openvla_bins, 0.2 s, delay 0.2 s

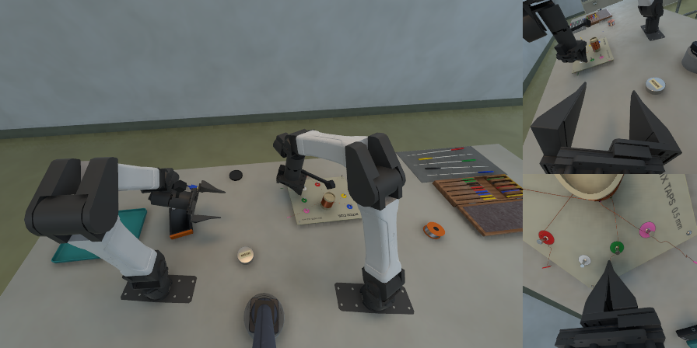R 148 73 773, -2 65 76, -34 71 -62, 0. L -128 93 617, 94 21 26, -12 95 -30, 75. Camera 645, 0 -68 -73

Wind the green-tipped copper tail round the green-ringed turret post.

128 128 128 128 128 128 68 128 128 128 128 128 128 255
